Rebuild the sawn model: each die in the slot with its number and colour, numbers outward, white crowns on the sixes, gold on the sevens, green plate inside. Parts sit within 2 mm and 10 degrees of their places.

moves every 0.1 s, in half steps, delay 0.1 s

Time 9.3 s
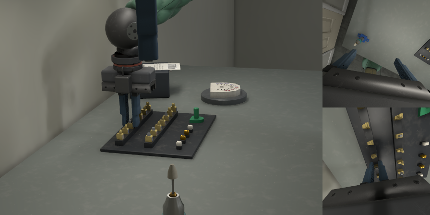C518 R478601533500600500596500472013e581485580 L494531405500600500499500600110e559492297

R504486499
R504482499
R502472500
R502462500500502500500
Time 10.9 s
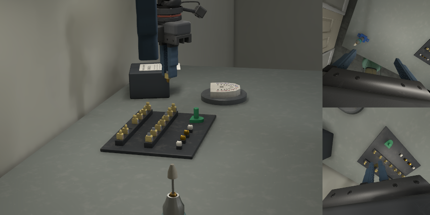C518 R502579558500600500560500420013e612477598 L494531405500600500499500600110e559492297

R557496558500536500500
R559496557500536498500
R559494559500536498500
R559494557502536500500
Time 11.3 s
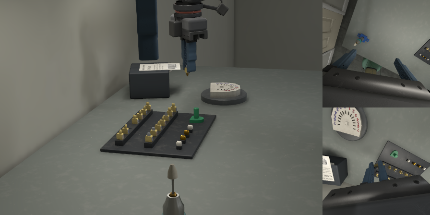C518 R514579571500600499536499407013e628482607 L494531405500600500499500600110e559492297

R559496557502536500500
R558496555502536500500
R553496550500532500500
R548494543500526498500e538532515
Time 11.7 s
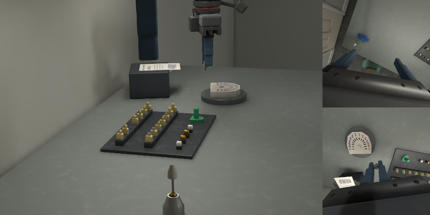C518 R526580583499600500510500400013e645492615 L494531405500600500499500600110e559493297

R543494540502520498500e533520510
R535496532502512500500e524518507
R524500517e507508503
R514506507
